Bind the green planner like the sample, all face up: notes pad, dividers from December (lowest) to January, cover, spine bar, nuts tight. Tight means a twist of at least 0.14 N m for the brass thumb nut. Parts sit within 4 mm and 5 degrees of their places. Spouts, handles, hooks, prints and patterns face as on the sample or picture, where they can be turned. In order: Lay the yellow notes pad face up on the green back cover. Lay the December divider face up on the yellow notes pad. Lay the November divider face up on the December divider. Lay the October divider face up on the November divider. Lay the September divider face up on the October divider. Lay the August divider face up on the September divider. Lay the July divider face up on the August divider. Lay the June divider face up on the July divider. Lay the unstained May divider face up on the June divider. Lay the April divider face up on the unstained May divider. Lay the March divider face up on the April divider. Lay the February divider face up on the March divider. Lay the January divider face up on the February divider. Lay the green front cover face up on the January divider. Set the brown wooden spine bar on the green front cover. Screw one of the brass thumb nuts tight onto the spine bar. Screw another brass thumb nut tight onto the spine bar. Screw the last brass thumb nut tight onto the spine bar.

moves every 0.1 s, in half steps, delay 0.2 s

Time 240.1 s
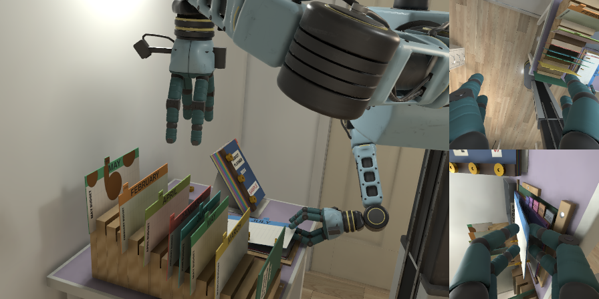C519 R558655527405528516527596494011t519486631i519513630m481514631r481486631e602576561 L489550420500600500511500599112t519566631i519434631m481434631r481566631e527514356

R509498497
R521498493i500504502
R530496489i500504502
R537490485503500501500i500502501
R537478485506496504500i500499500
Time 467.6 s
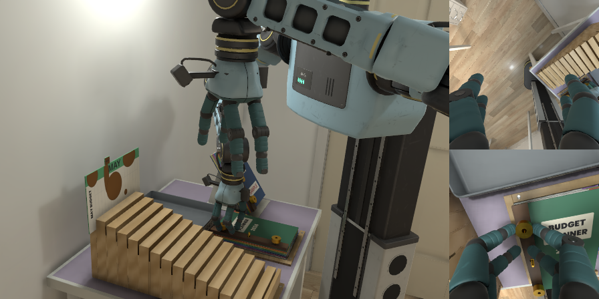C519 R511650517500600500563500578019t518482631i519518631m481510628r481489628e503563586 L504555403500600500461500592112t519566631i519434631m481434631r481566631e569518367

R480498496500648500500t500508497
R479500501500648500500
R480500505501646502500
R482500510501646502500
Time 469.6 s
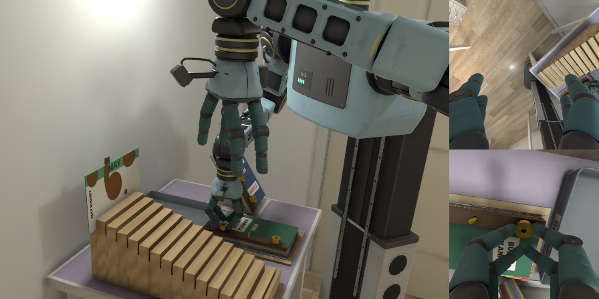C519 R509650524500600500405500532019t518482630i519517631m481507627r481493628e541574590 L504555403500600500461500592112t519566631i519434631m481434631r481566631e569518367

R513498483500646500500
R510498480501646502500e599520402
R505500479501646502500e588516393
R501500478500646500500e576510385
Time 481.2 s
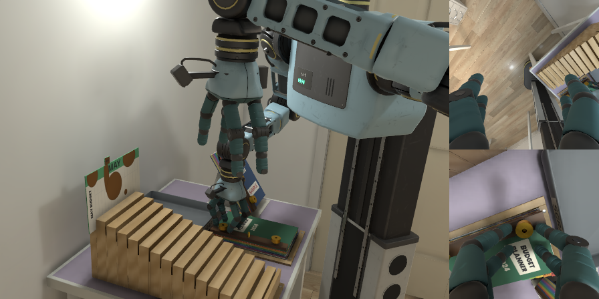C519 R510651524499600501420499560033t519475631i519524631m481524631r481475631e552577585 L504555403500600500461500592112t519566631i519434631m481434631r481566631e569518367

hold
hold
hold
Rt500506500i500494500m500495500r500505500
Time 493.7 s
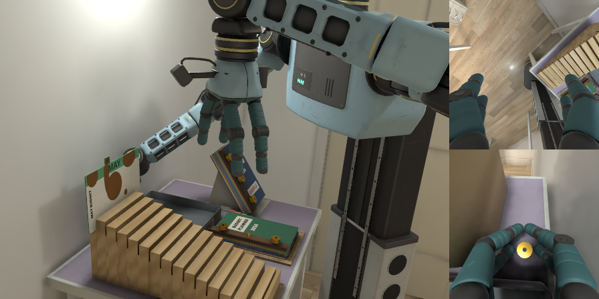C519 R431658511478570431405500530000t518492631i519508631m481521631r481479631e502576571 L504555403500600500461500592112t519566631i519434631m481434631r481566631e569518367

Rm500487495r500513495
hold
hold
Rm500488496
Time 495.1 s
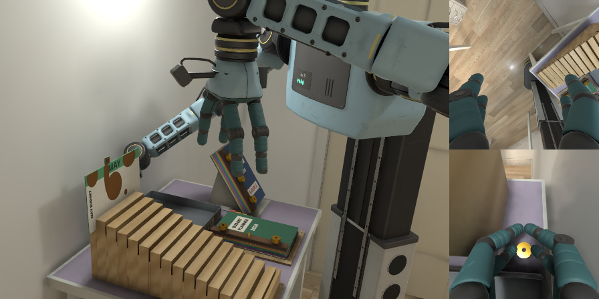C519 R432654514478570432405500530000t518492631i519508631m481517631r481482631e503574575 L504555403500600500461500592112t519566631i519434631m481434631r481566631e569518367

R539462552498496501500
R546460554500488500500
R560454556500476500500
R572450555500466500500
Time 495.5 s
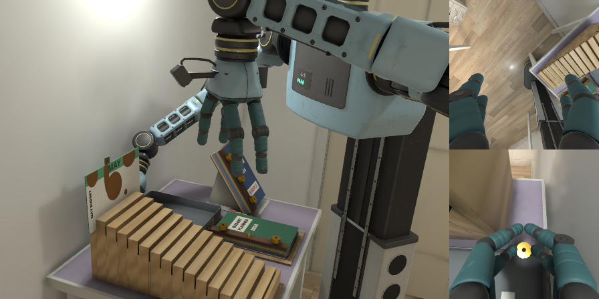C519 R437647522479570431404500530000t518492631i519508631m481517631r481482631e506567586 L504555403500600500460500592112t519566631i519434631m481434631r481566631e569518367

R584446553498456501500
R593446548497448499500
R600452539499442498500
R605460527499438498500
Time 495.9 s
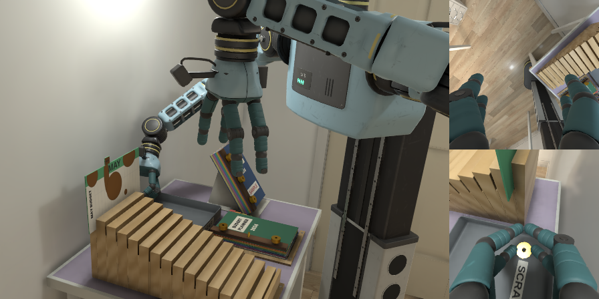C519 R449639532492570429401499510000t518492631i519508631m481517631r481482631e510557596 L504555404500600500461500592112t519566631i519434631m481434631r481566631e569518367

R610474512499432498500
R616486500499428498500
R621494490499424498500
R623496483500424500500
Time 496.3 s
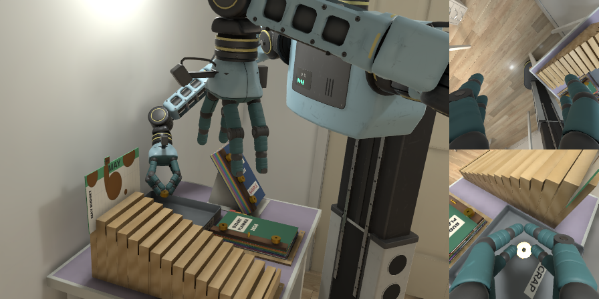C519 R468633536519570431404500474000t518492631i519508631m481517631r481482631e511547601 L504555404500600500460500592112t519566631i519434631m481434631r481566631e569518367

R622498479500424500500
R619500476500424500500
R610502464499428498500
R604504451499432498500
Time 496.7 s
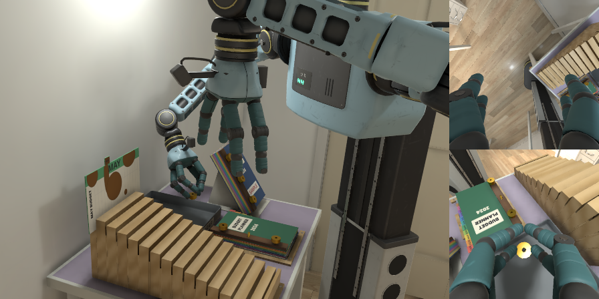C519 R489632533546570446424500435000t518492631i519508631m481517631r481482631e511546601 L504555404500600500461500592112t519566631i519434631m481434631r481566631e569518367

R595508437500438500500
R587510427500442500500
R577514429500448500500
R566518435500456500500
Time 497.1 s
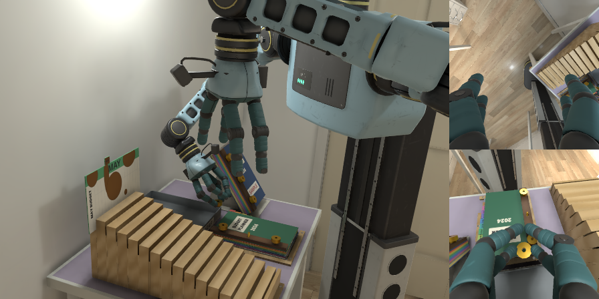C519 R507633526564569468455500411000t518492631i519508631m481517631r481482631e511555597 L504555404500600500461500592112t519566631i519434631m481434631r481566631e569518367

R553522452501468502500
R540526469500480500500
R526524484
R515518495500496500500
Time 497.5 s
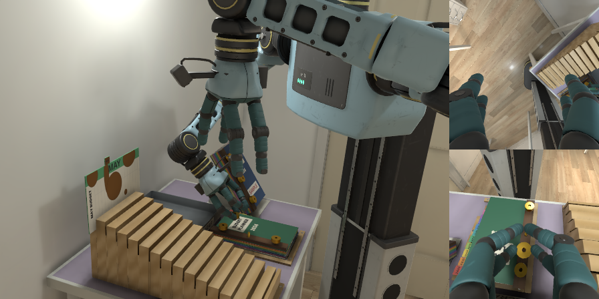C519 R518637515570570485479500402000t518492631i519508631m481517631r481482631e510568588 L504555403500600500461500592112t519566631i519434631m481434631r481566631e569518367

hold
hold
hold
R502500499
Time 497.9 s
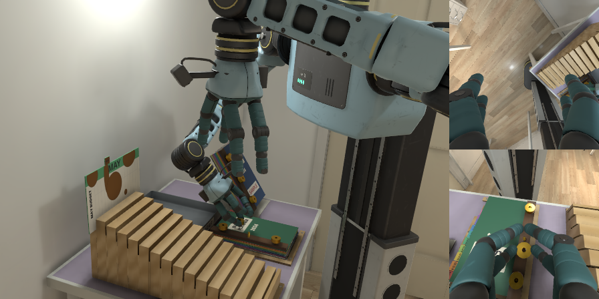C519 R520640514571569487482500402000t518492631i519508631m481517631r481482631e511571585 L504555403500600500461500592112t519566631i519434631m481434631r481566631e569518367

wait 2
R506500500
R510502499
R520504497
R528506496
R532506495
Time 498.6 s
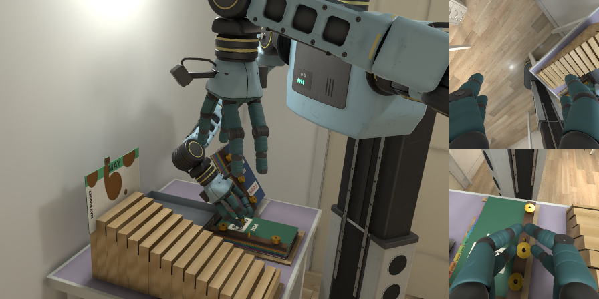C519 R521640514571570487482500402000t518492631i519508631m481517631r481482631e511571585 L504555403500600500461500592112t519566631i519434631m481434631r481566631e569518367

R530508496
R522510497
R514512497
R506514500
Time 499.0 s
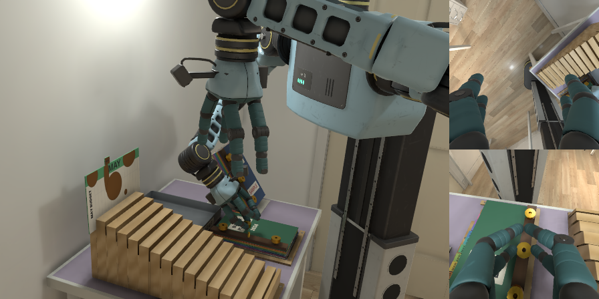C519 R526641513571570487482500402000t518492631i519508631m481517631r481482631e513572585 L504555403500600500461500592112t519566631i519434631m481434631r481566631e569518367

R503516501
R503516501
R503514501
R503512501
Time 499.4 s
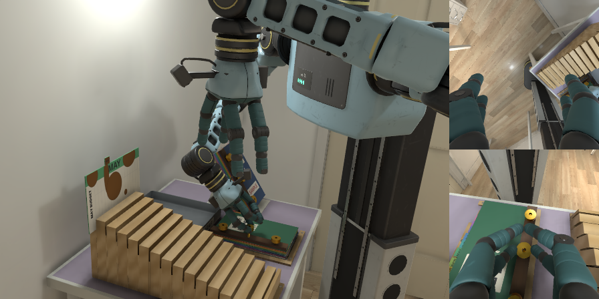C519 R527644513571569487481500402000t518492631i519508631m481517631r481482631e513573585 L504555403500600500461500592112t519566631i519434631m481434631r481566631e569518367

R503508501
hold
hold
R504502499505526513500e507476527
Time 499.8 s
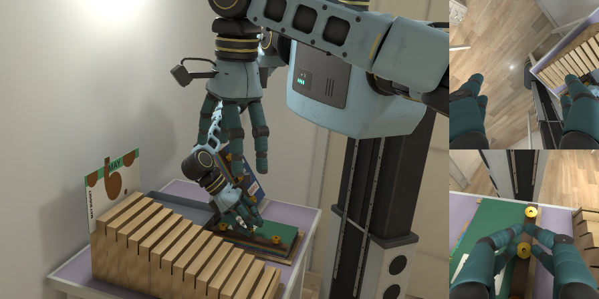C519 R527646513571569487481500402000t518492631i519508631m481517631r481482631e514574584 L504555403500600500461500592112t519566631i519434631m481434631r481566631e569518367

R506502498509554526500
R507504495518588540500
R508504493527610546500
R506504487537622544500
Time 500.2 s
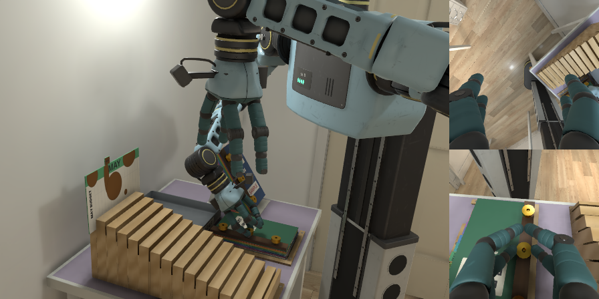C519 R527646512564574480469501405000t518492631i519508631m481517631r481482630e515571587 L504555403500600500461500592112t519566631i519434631m481434631r481566631e569518367

R503502484543628538500
R494504483550630529500e617558478
R488504485556632521500r500510496e630584442
R482506489556634510500e623590415
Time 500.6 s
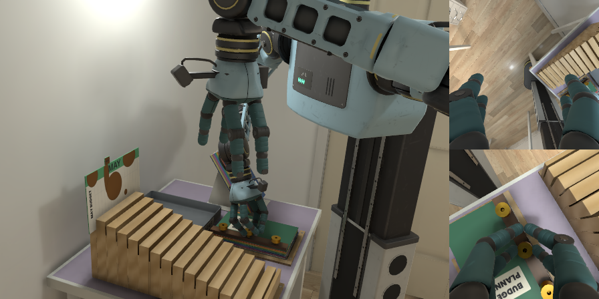C519 R527648510524592469417502444000t518492631i519508631m481519631r481484630e525565596 L504555403500600500460500592112t519566631i519434631m481434631r481566631e569518367

R479504495551636501500e604578403
R479502501534640495500r500511496
R482500508517642494500
R484500516506644498500
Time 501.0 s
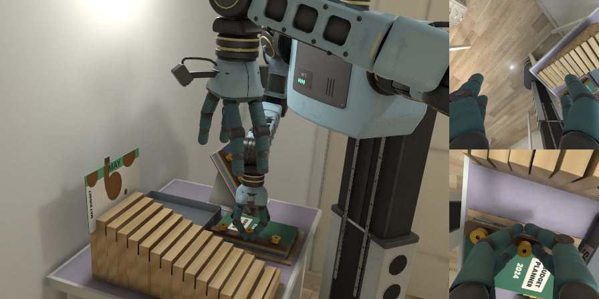C519 R524649509500600492402501519000t518492631i519508631m481518631r481483630e545579585 L505555403500600500460500592112t519566631i519434631m481434631r481566631e569518367

R488500521503646501500e598496447
R493500522503646501500e599490442
R498498524503646501500e598484434
R502498525500644500500e596476424
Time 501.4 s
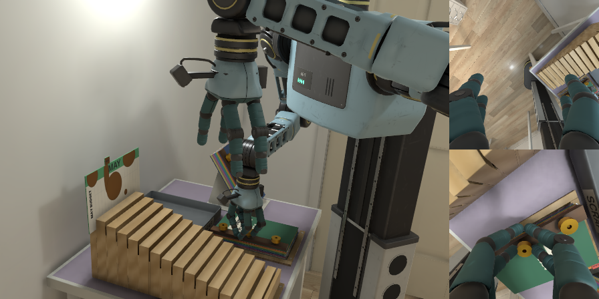C519 R521649511500600499449501586000t518492631i519508631m481518631r481483630e561581575 L504555403500600500461500592112t519566631i519434631m481434631r481566631e569518367

R506500523500642500500
R509500520500626500500e592464394
R510498518503604501500e575466398
R508498512503566501500
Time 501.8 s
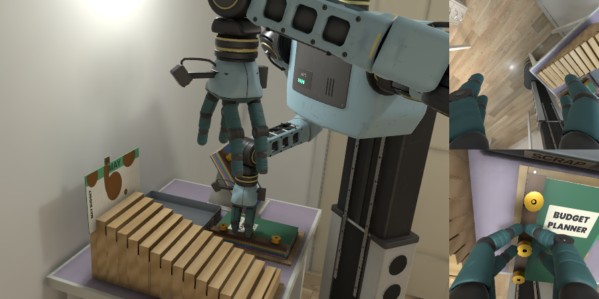C519 R520649514500600499531501595000t518492631i519508631m481518631r481483630e578578563 L504555403500600500460500592112t519566631i519434631m481434631r481566631e569518367

hold
R503500503
hold
R503500501500502500500
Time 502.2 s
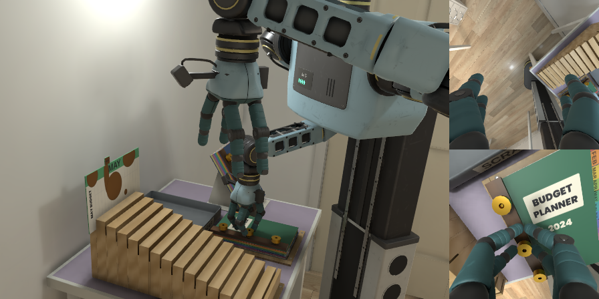C519 R522649516500600500571500571000t518492631i519508631m481518631r481483630e587574550 L504555403500600500460500592112t519566631i519434631m481434631r481566631e568519367

hold
hold
Rm500491497r500509497
R503500501499496498500m500497499r500503499
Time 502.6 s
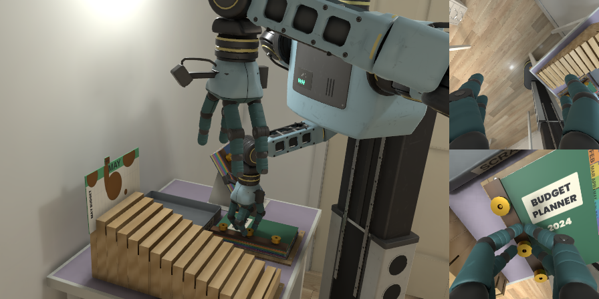C519 R522649516499600500572500570000t518492631i519508631m481518631r481483630e588573549 L504555403500600500461500592112t519566631i519434631m481434631r481566631e569518367

R504500494499472498500t500499500i500501500m500501500r500499500
R510500486500442500500t500496500i500504500m500503500r500497500
R517500483500406500500t500494500i500506500m500505500r500495500e464514572
R526500484500380500500t500484500i500516500m500513500r500486501e450514594
